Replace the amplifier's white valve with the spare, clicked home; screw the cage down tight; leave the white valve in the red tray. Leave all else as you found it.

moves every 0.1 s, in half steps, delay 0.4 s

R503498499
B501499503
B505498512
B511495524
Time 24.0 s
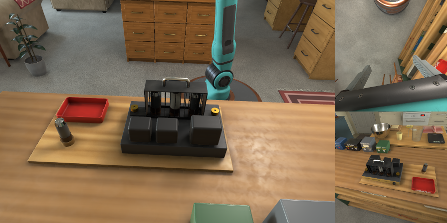C543 R440562501500600500555500417110

B518493536
B523490547
B528489557
B532487566
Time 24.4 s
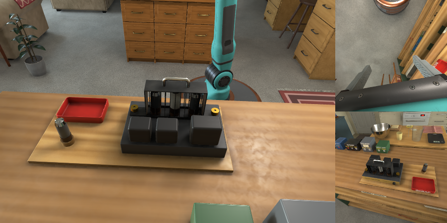C543 R440562499500600500556500417110

B535487573
B538486579
R504496502 B540486582
B540485584
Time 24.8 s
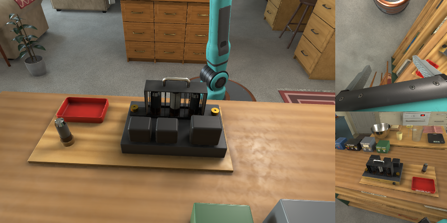C543 R439562474500600500568500426110

B540485583
B539485581
B537486577
B534487571
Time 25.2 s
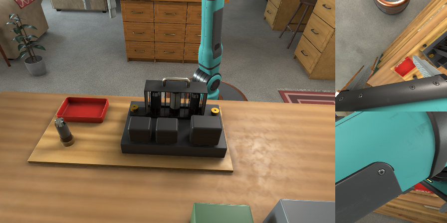C543 R445562437500600500582500443110

B530489563
B525490553
B520492543
B515494531
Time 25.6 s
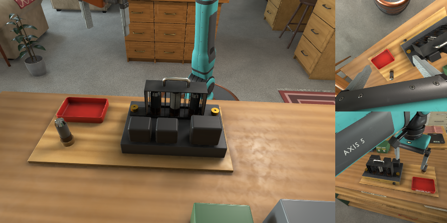C543 R459562402500600500593500463110

B509496519
hold
hold
hold
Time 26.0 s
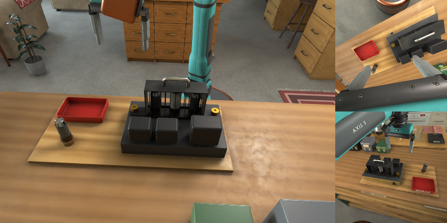C543 R472562382500600500597500477110

hold
hold
E490500
E468502
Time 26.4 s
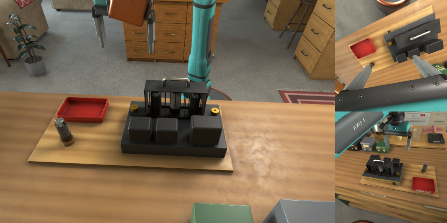C543 R474562379500600500598500479110

E435503
E402505
E373506
E353508
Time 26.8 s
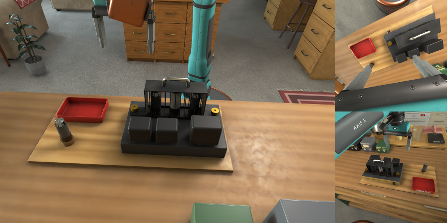C543 R474562379500600500598500479110

E344508
E348508
E363507
E389506
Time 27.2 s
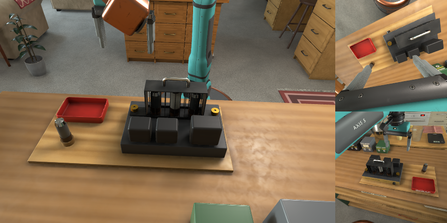C543 R474562379500600500598500479110

E424504
hold
hold
hold
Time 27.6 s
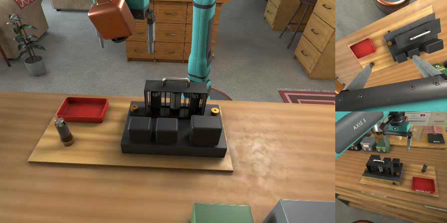C543 R474562379500600500598500479110

hold
hold
hold
hold
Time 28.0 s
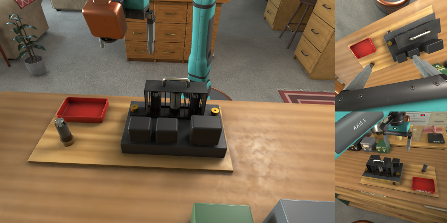C543 R474562379500600500598500479110

R501496504502508500500
R501494504502518500492
R499490506506534499500
R500486508508550498485
R500490513511568495500
R500500513512580493492
R500516513512590492500
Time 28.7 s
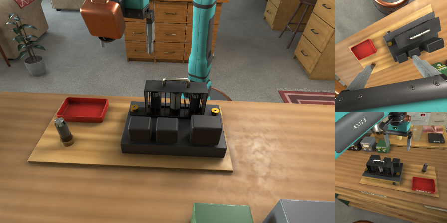C543 R474562379500600501597500474102

R500530512511592491492
R500544513509594489500
R502554513508594486492
R501562513506594485500
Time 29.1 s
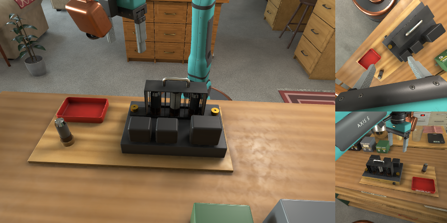C543 R474561380505600506581500441086

R502564510506594485492
R499564508503594486500
R499564506501594486492
R497564506497594486500
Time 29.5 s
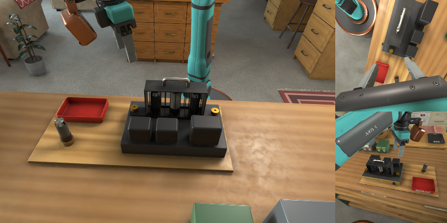C543 R474568382514599506540500409070

R498562506495594484492
R499562504493594485500
R497564503491594486493
R495566503492590488500
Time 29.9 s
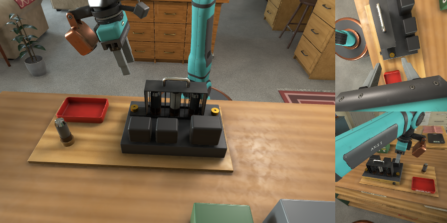C543 R473579383524597497489500401054

R495570503492584491497
R495570504492570494500
R500568503493556496500
R500558503494536498500
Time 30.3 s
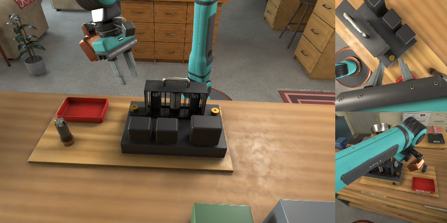C543 R473590383526595481441500419039

R503546502497520498500
R502528501
hold
hold
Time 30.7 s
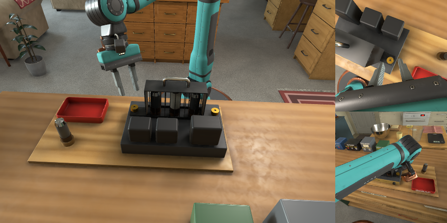C543 R472601384520592468415500447036

hold
R503498504
hold
R504500502
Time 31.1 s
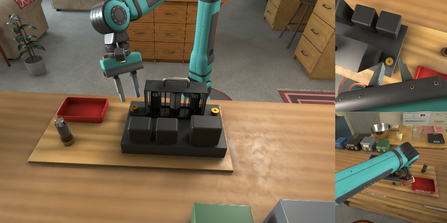C543 R472606383519592466412501452036

R507506499499500502500
R512518500
R514530499
R514538499
R510542499
R507536499
R504526502
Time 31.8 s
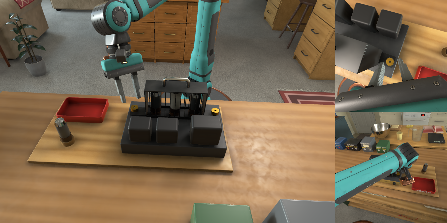C543 R473607383519592466412500452036

R504514502
hold
R502500501
R501498503502500501464
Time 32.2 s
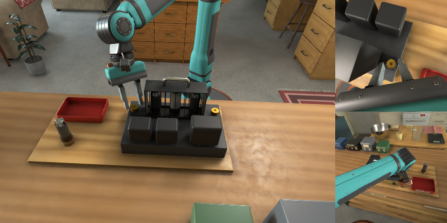C543 R474614383518592465412500452036

hold
hold
R502498501
hold
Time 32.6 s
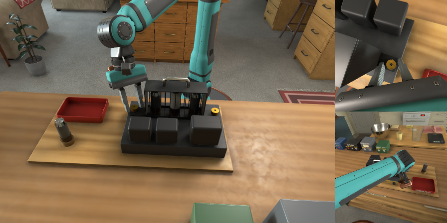C543 R474616383519592465412500452036

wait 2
R502498501500474500500
R502498501500446500500
R502498501500408500500
R502498501500382500500
R501498501500362500500
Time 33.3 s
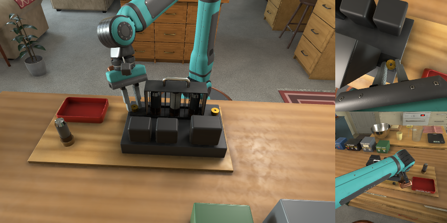C543 R474616383518592466412500452023

R501498502499352498500
R501498502497348499500
R502498501498346499500
R502498502498348498500
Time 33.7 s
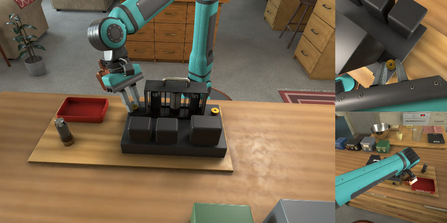C543 R474616383528592474431500428023

R502498500498354498500
R502498501499372497500
R502498501499400497500
R503498500500458497500
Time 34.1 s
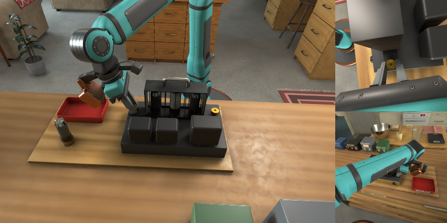C543 R474616383538592507515501401022

R503498500499520498513
R503498500499580498500
R501498502499618498500
R501498501499640499500
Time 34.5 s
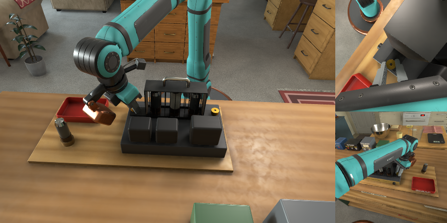C543 R474616384524592531577501437022

R502496501498652499500
R503496499500658500500
R502496500500658500500
R502498500500656500500
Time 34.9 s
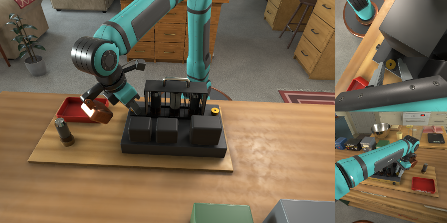C543 R474616383531592523559501419035

R502498502498650500500
R503496501498632501500
R501496502498604501500
R501496501500544500500
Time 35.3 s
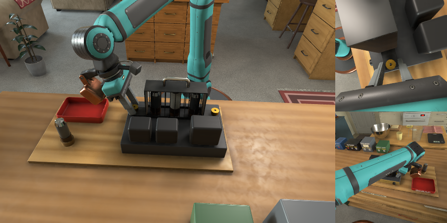C543 R474616383538592492478500402035

R502498501500482500465
R502498501500422500500
R500500500500384500500
R503498502500362500500
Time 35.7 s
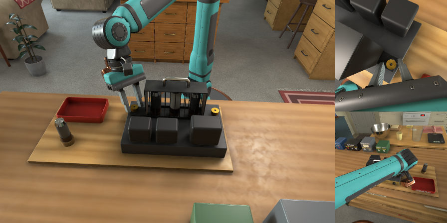C543 R474616383524592469421500439035

R501500501500350500500
R503500501500346500500
R503500501499346498500
R502500502500348498500
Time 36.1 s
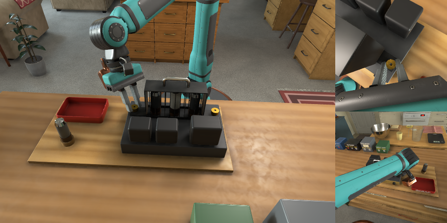C543 R474616383528592474432500426024

R502500502500354498500
R502500501499372498500
R502500501499396497500
R502500501500432497500
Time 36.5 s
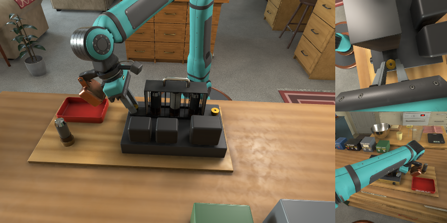C543 R474616383538592504509501400024

hold
hold
hold
R501500502500498500500
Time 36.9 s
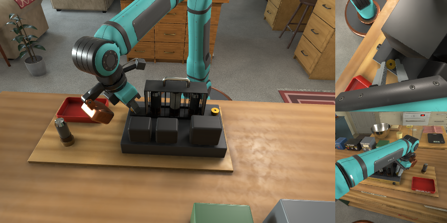C543 R474616384526592529573501432024

hold
hold
hold
R503498501500524500511
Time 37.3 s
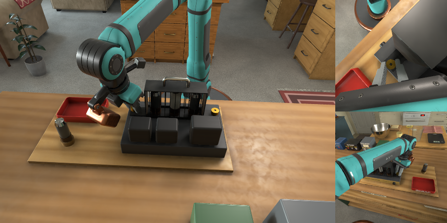C543 R474616384522592533583501444024

R503498501500554500500
R503498500498592501500
R503496503498618501500
R503496503499638501500
R503496502498648499500
R502498501498652499500
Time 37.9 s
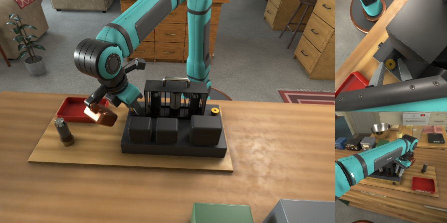C543 R474616383526592529573501432035

R502496500498654500500
R502496500500652500500
R500496500500646500500
R500498500500628500500
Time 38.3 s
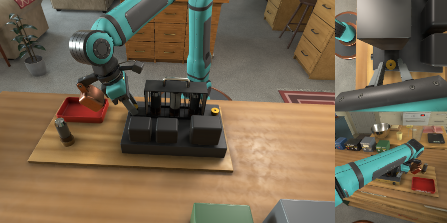C543 R474616383538592503508500400035

R501498502498600501500
R501498501499540501500
R502496501500480500465
R502498501500420500500
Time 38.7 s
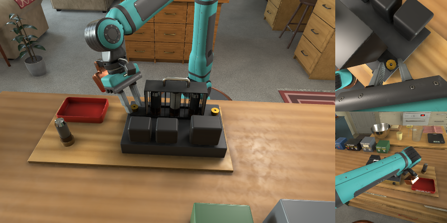C543 R474616383528592474432500427035

R500500500500382500500
R503500502500358500500
R503500503500346500500
R502500503500342500500
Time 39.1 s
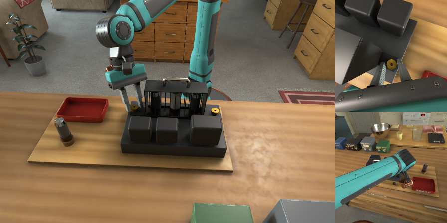C543 R474616383522592468418500443024

R503500501499340498500
R502500502500344498500
R502500502500350498500
R502500501501368498500
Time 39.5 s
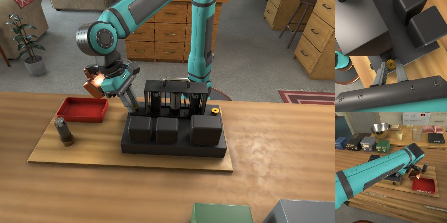C543 R474616383537592492479500402022

R502500501501396498500
R501500501501456499500
R503498500499518498513
R503498500499578498500
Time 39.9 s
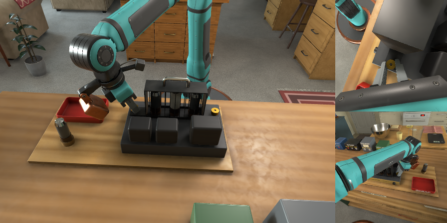C543 R474616384530592523560501420022

R501498502500618500500
R503496503500642500500
R503496502500652500500
R502496501498658499500
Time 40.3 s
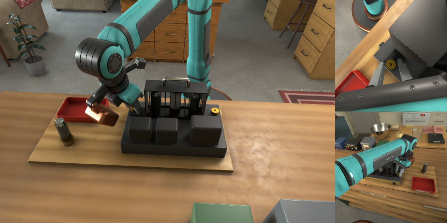C543 R474616383525592530576500435035

R502496500498658500500
R502498500500656500500
R500498500500650500500
R502498499500632500500
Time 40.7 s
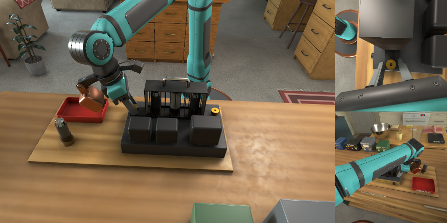C543 R474616384538592505511500401035

R501496502498602501500
R501496501499544501500
R502496501499482502465
R500500500500424500500
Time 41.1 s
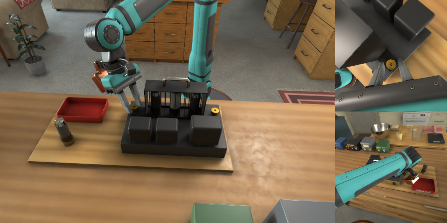C543 R474616383529592474433500426035

R500500500500386500500
R503500502501362498500
R503500503500350500500
R501500502500346500500
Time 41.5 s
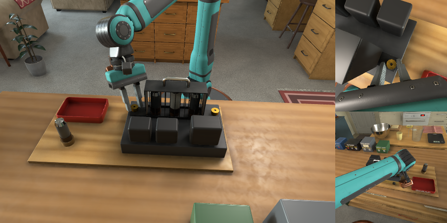C543 R474616383520592467415500447029

R503500501499344498500
R502500502500348498500
R502500502500354498500
R502500501501372498500
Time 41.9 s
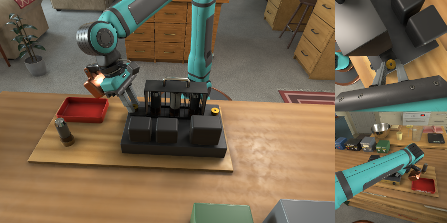C543 R474615383537592492477501403024

R502500501499396497500
R502500501500432497500
hold
hold
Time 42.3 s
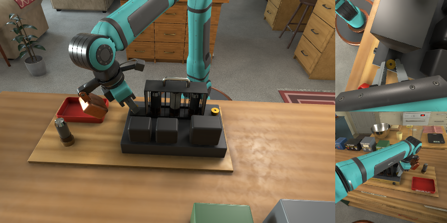C543 R474615384531592522556501417024

R501500502500494500500
hold
hold
hold
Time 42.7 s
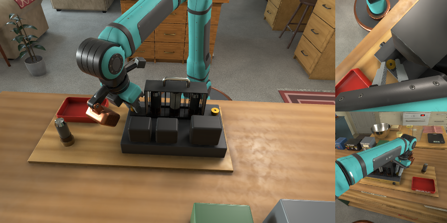C543 R474615384522592532582501443024

R503500501500526500511
R503500501500554500500
R502498503500592500500
R503496503498618501500
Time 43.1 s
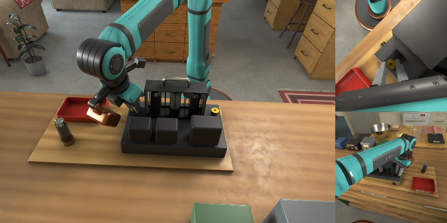C543 R474615384521592533583501445024

R501496501499638501500
R502496501497648501500
R502496501498652499500
R502496500498654500500
